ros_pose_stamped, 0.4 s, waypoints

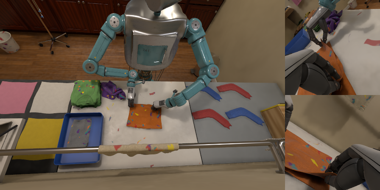R 445 -133 26, 48 6 -88, 86 -23 45, 0, tips 14 40 123, 22 53 125, 5 54 124. L 466 49 22, 0 0 -100, 3 100 0, 1, tips 13 -40 123, 22 -54 125, 3 -57 125. Base. Camera 799 -144 905, -45 9 -89, 3 100 9
right_pose: {position: {x: 0.4447, y: -0.1332, z: 0.0261}, orientation: {x: 0.755, y: 0.607, z: 0.210, w: 0.132}}
right_gripper: {position: 0.0000}
right_thumb: {thumb_x: 0.0143, thumb_y: 0.0403, thumb_z: 0.1233}
right_index: {index_x: 0.0220, index_y: 0.0535, index_z: 0.1251}
right_middle: {middle_x: 0.0049, middle_y: 0.0541, middle_z: 0.1244}
left_pose: {position: {x: 0.4658, y: 0.0495, z: 0.0221}, orientation: {x: 0.015, y: 1.000, z: -0.001, w: 0.001}}
left_gripper: {position: 0.0009}
left_thumb: {thumb_x: 0.0129, thumb_y: -0.0396, thumb_z: 0.1233}
left_index: {index_x: 0.0222, index_y: -0.0544, index_z: 0.1254}
left_middle: {middle_x: 0.0029, middle_y: -0.0566, middle_z: 0.1250}
base: {forward: 0.0000, left: 0.0000, turn_left: 0.000}

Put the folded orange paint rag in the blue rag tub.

right_pose: {position: {x: 0.4379, y: -0.1339, z: 0.0265}, orientation: {x: 0.755, y: 0.607, z: 0.210, w: 0.132}}
right_gripper: {position: 0.0211}
right_thumb: {thumb_x: 0.0152, thumb_y: 0.0290, thumb_z: 0.1244}
right_index: {index_x: 0.0210, index_y: 0.0645, index_z: 0.1255}
right_middle: {middle_x: 0.0038, middle_y: 0.0651, middle_z: 0.1254}
left_pose: {position: {x: 0.4653, y: 0.0578, z: 0.0220}, orientation: {x: 0.015, y: 1.000, z: -0.001, w: 0.001}}
left_gripper: {position: 0.0351}
left_thumb: {thumb_x: 0.0148, thumb_y: -0.0217, thumb_z: 0.1245}
left_index: {index_x: 0.0210, index_y: -0.0714, index_z: 0.1256}
left_middle: {middle_x: 0.0044, middle_y: -0.0721, middle_z: 0.1251}
base: {forward: 0.0000, left: -0.0002, turn_left: 0.000}
